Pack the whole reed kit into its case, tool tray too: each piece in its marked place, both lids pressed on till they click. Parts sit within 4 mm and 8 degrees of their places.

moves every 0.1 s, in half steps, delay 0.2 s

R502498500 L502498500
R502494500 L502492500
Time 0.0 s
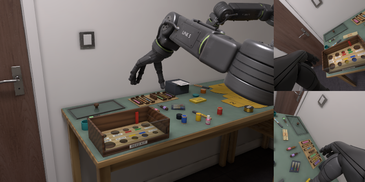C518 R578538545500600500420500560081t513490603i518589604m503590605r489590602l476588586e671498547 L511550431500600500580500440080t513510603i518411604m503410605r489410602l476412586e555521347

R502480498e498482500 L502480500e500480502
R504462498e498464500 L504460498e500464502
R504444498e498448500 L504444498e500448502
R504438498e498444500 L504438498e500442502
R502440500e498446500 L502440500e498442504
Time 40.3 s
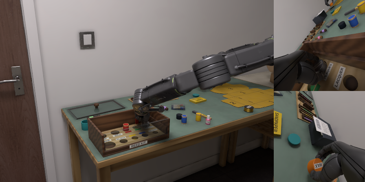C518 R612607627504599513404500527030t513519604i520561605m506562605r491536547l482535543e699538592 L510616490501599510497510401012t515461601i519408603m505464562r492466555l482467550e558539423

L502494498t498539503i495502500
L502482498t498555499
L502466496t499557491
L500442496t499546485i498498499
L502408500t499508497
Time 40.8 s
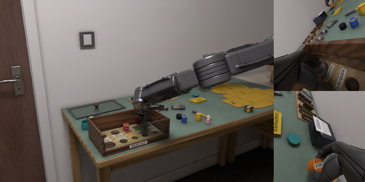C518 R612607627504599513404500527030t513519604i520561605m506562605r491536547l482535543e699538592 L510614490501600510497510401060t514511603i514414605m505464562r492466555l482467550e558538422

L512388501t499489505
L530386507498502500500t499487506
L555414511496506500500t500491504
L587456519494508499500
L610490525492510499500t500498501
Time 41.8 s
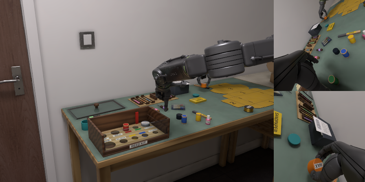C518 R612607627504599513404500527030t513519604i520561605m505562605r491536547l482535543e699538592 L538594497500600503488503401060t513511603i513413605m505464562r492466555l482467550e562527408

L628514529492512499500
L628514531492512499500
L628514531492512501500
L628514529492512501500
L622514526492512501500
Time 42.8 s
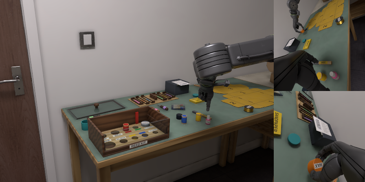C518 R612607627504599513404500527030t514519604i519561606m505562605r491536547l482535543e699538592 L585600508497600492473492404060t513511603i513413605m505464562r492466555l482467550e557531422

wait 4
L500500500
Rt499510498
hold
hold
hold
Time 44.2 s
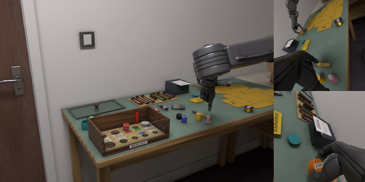C518 R612607627504599513404500527030t513519604i519561606m505562605r491536547l482535543e699538592 L586600508498600492473492404060t513511603i515413605m505463574r492466555l482467550e557531422

Lm502470506
Lm501485499
Lm501494499
L502502498t500497501i500503501m500503500
L502518498500502500500t500492501i500508500m500511500
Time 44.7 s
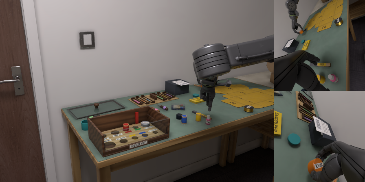C518 R612607627504599513404500527030t513519604i519561606m505562605r491536547l482535543e699538592 L586600508498600492473492404080t513511603i520413605m505413605r492466555l482467550e557531422

L504538500t500489501i500511500m500512500
L504550500t500488500i500509499m500512500
L504550500t500489500i500510500m500512500
L502542498t499488500i500512500m500512500
L502536498t500486500i500512500m500512500e499512516
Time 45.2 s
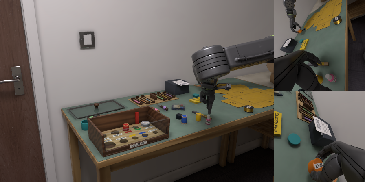C518 R612607627504599513404500527030t513519604i519561606m505562605r491536547l482535543e699538592 L586606508498600492472491404060t513498604i520425605m505426605r492466555l482467550e557534424

L502524498t500488500i500512500m500511500
L502512498500500502500t500490500i500505500m500505500
L502502498t500497500i500505500m500504500
Lt500497500
Lt500498499m500503499
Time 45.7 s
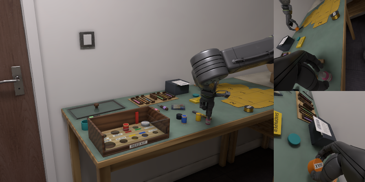C518 R612607627504599513404500527030t513519604i519561606m505562605r491536547l482535543e699538592 L586612508497600492472491404027t513481605i520440605m505441605r492466555l482467550e556536426

Lt500492498i500505499m500505499r500500498l500500499
Lt500496500i500505500m500505500r500500501l500501500
L500500500i500505500r500500501
Lt500499501i500504500m500504500r500500501l500500501
Lt500497500i500505500m500505500
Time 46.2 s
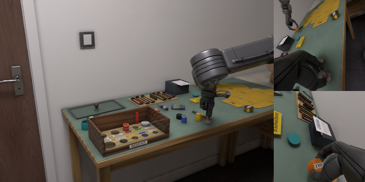C518 R612607627504599513404500527030t513519604i519561606m505562605r491536547l482535543e699538592 L586612508497600492472491404016t513476604i520447605m505447605r492466555l482468550e556536426

L502500498t500496500i500504500
Rt501509499m500493498 Lt500496500
L502496498t500499500i500501500m501500500
L502486498t500495498i500503499m500503499r500500499l501500499
L502474498t501489497i499506498m500505498r500500497l501500498
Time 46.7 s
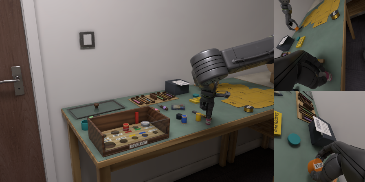C518 R612607627504599513404500527030t513519604i519561606m505562605r491536547l482535543e699538592 L586612508497600492472491404009t513473605i520451606m505451605r492466556l482467550e556536426

L500460498t501486495i499507497m499507496
L483448491500490500500l501500498
L454438478500474500500t501487495i498508497m499508496r500500498l501500498
L423438463500458500500m500507497r500500498
L402444454500448500500t502488496r500500498l500500498
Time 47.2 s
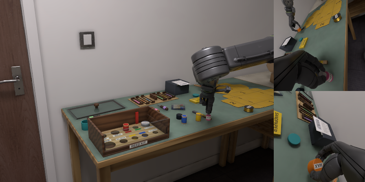C518 R612607627504599513404500527030t513519604i519561606m505562605r491536547l482535543e699538592 L583604507498600491477491403005t513470604i520452605m505453604r492466553l483467548e557532421

L390452449500442500500r500500498l500500498
L386456446500440500500
L384458446500440500500r500500498l500500498
L386456446500440500500
L386456446500440500500
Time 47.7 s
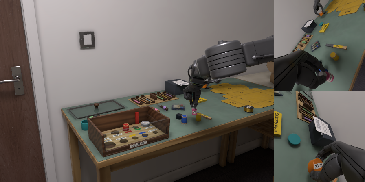C518 R612607627504599513404500527030t513519604i519561606m505562605r491536547l482535543e699538592 L560593496502600492518491402005t513471604i520452605m505453605r492467550l482467545e563526405

L386458444500440500500
L384464446500440502500t501487496r500499499l500499499
L382474446500440502500
L388488448498442502500
L398502451500446502500
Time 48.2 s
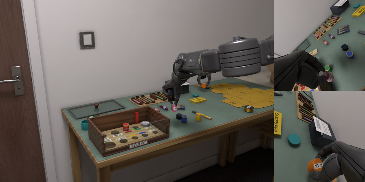C518 R612607626504599513404500527030t513519604i519561606m505562605r491536547l482535543e699538592 L536586485506600493558491419005t513471604i520452605m506453605r492466548l482466543e568524398

L425508464500460502500r500499499l500499499
L458508478500476502500
hold
Rt499510498i500497499m500494498
hold
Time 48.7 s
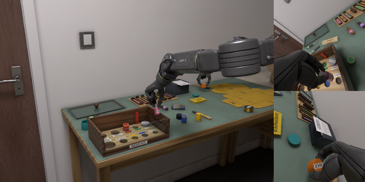C518 R611607626504599513404500527030t513519604i519561606m505562605r491536547l482535543e699538592 L521586478507600495578491438005t513471604i520452605m506453605r492465547l482465542e567524399

hold
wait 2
L504498500
hold
hold
L502498500
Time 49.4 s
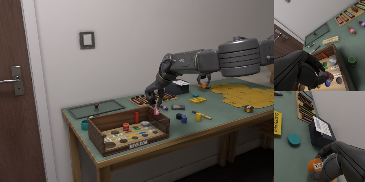C518 R612607626504599513404500527030t512519604i520561605m505562605r491536547l482535543e699538592 L521586478507600495578491438005t513471604i520452605m506453605r492465547l482465542e567524399

hold
L502498500
hold
L502510500500506504500
Rt501510498 L498530498501518510500
L498550498501522512500
L500562498
L502564498
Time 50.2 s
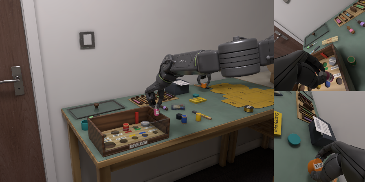C518 R612607627504599513404500527030t512519604i520561605m505562605r491536547l482535543e699538592 L520589479503600495574494433005t513471604i520452605m506453605r492465547l482465542e567524399

L502566498502502502500
L502560498e484508521
L502552500
L502536500
hold
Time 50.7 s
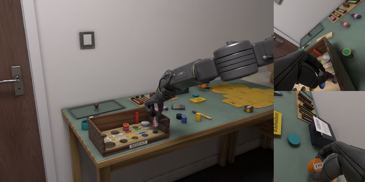C518 R612607626504599513404500527030t513519604i520561605m505562605r491536547l482535543e699538592 L520603478501600495571496430005t513471604i520452605m506453605r492465547l482465542e565527402

hold
hold
L502498498
hold
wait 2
L502506498
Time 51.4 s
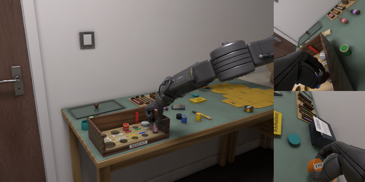C518 R612607627504599513404500527030t513519604i520561605m505562605r491536547l482535543e699538592 L520607478500600496571497430005t513471604i520452605m506453605r492465547l482465542e565527403

L504514498
L504518500
L502518500
L502512500500500502500
hold
hold
